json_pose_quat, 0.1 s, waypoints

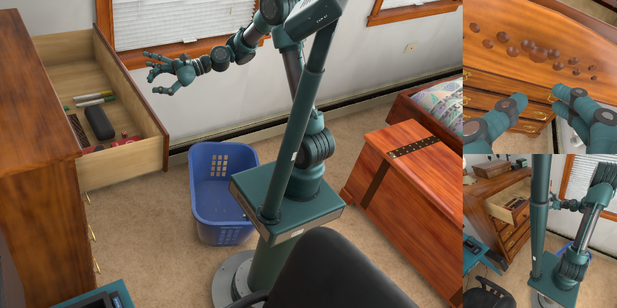R 457 366 1029, 12 95 -29, 92 1 39, 26, tips 0 -23 144, 35 102 130, 12 21 146, -12 21 147, -35 102 130. Camera -702 860 1914, 58 -44 -68, -49 -86 13
{"arm": {"position": [0.457, 0.366, 1.029], "rotation": [0.294, -0.479, -0.645, -0.518], "gripper": 0.026, "thumb": [0.000, -0.023, 0.144], "index": [0.035, 0.102, 0.130], "middle": [0.012, 0.021, 0.146], "ring": [-0.012, 0.021, 0.147], "little": [-0.035, 0.102, 0.130]}}

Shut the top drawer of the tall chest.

{"arm": {"position": [0.456, 0.386, 1.036], "rotation": [0.300, -0.459, -0.648, -0.529], "gripper": 0.027, "index": [0.035, 0.102, 0.129], "ring": [-0.012, 0.021, 0.146], "little": [-0.035, 0.102, 0.129]}}
